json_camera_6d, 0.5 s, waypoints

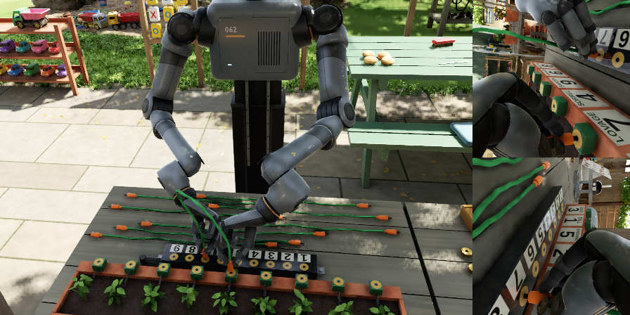R -83 247 1097, -3 98 -20, 99 0 -17, 4, tips 15 33 124, 24 53 125, 6 53 125, -14 43 57. L -11 243 960, -24 97 -5, 92 21 -34, 2, tips 16 -36 123, 24 -53 124, 6 -56 125, -14 -43 56. Base. Camera 879, -4 -83 -56
{"right": {"position": [-0.083, 0.247, 1.097], "rotation": [0.167, 0.207, 0.964, 0.985, -0.002, -0.170], "gripper": 0.004, "thumb": [0.015, 0.033, 0.124], "index": [0.024, 0.053, 0.125], "middle": [0.006, 0.053, 0.125], "ring": [-0.014, 0.043, 0.057]}, "left": {"position": [-0.011, 0.243, 0.960], "rotation": [0.318, 0.126, 0.940, 0.917, 0.209, -0.339], "gripper": 0.002, "thumb": [0.016, -0.036, 0.123], "index": [0.024, -0.053, 0.124], "middle": [0.006, -0.056, 0.125], "ring": [-0.014, -0.043, 0.056]}, "base": [0.000, 0.000, 0.000]}

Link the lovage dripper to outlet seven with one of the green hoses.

{"right": {"position": [-0.089, 0.273, 1.108], "rotation": [0.165, 0.164, 0.973, 0.986, 0.006, -0.168], "gripper": 0.000, "thumb": [0.023, 0.079, 0.098], "index": [0.022, 0.028, 0.112], "middle": [0.006, 0.030, 0.110], "ring": [-0.013, 0.043, 0.057]}, "left": {"position": [-0.006, 0.271, 0.969], "rotation": [0.303, 0.112, 0.946, 0.918, 0.234, -0.322], "gripper": 0.000, "thumb": [0.024, -0.078, 0.098], "index": [0.022, -0.032, 0.113], "middle": [0.006, -0.033, 0.111], "ring": [-0.013, -0.043, 0.056]}, "base": [0.000, 0.000, 0.000]}
